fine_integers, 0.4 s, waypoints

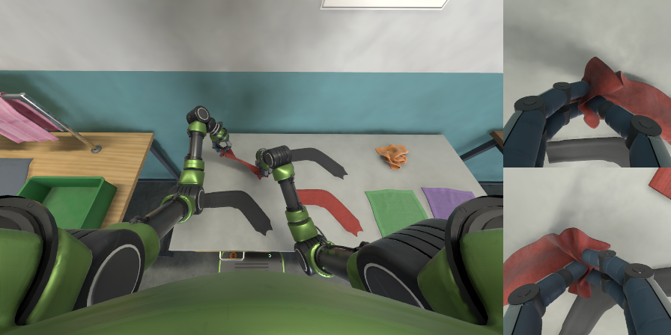R 494 -57 925, 1 0 -100, -84 -55 -1, 0, tips 0 -9 144, 12 3 146, -12 3 146. L 628 151 925, 0 0 -100, -9 -100 0, 0, tips 0 6 145, 12 -7 146, -12 -7 146. Base. Head 0 60. Camera 101 0 1651, 50 0 -87, 0 -100 0
49405,-5665,92480,-27596,14926,-115,0,0,-930,14443,1152,251,14626,-1151,334,14585,62765,15149,92483,31348,-1352,67,0,0,643,14496,1151,-672,14616,-1152,-668,14585,0,0,0,-7,10471

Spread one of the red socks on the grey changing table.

45561,-6605,94814,-27628,14936,-74,0,0,2122,12442,1151,-2340,13067,-1152,-2072,13149,58939,14272,94793,31341,-1365,7,0,0,-2591,12228,1152,1867,13190,-1151,1824,13179,-9,1,0,-16,10471
